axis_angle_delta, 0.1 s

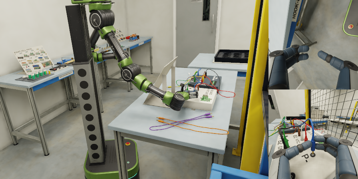R 645 -339 957, 87 50 -2, 50 -86 12, 4, tips 0 -11 127, 12 10 129, -12 10 130. L 258 219 896, 55 0 -84, -84 1 -55, 21, tips 0 20 130, 12 -18 131, -12 -18 131. Base. Camera 227 -1622 1505, 1 93 -36, 100 -4 -7

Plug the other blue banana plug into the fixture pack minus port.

right position: 0.0 0.0 -0.7; rotation: -0.50 0.87 -0.06 0.1; gripper: 0.0; thumb: 0.0 0.7 -0.3; index: 0.0 -0.5 -0.3; middle: 0.0 -0.6 -0.3
left position: 0.0 0.0 0.0; rotation: -0.97 -0.23 -0.01 0.1; gripper: 2.1; thumb: 0.0 0.0 0.0; index: 0.0 0.0 0.0; middle: 0.0 0.0 0.0
base: 0.0 0.0 0.0
